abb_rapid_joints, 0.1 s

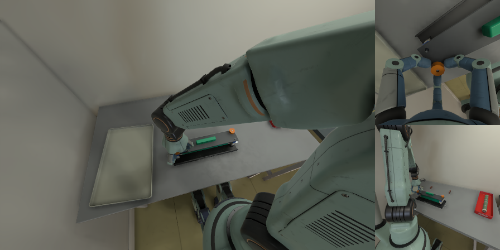R joints -35 -1 130 -9 43 -167, 259 187 82, 0 0 -100, -88 -47 0, 30, tips 0 -23 133, 20 11 133, -20 11 132. Torso joints 153. Base. Head -14 56. Camera 51 193 591, 54 -14 -83, -24 -97 0
MoveAbsJ [-35.1,-1.4,129.7,-9.2,42.8,-166.9], vmax, fine, tool0;
g_MoveTo 29.7;
Set_thumb [0.0,-22.7,132.7];
Set_index [19.6,11.5,132.7];
Set_middle [-20.2,11.4,132.4];
Set_torso [152.6];
Set_base [0.0,0.0,0.0];
Set_head [-14.1,56.0];

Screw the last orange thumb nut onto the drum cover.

MoveAbsJ [-35.0,-1.4,129.9,-9.2,42.6,-166.0], vmax, fine, tool0;
g_MoveTo 20.7;
Set_thumb [0.0,-18.5,132.7];
Set_index [16.0,8.8,132.7];
Set_middle [-16.7,9.7,132.4];
Set_base [-0.2,0.1,0.0];
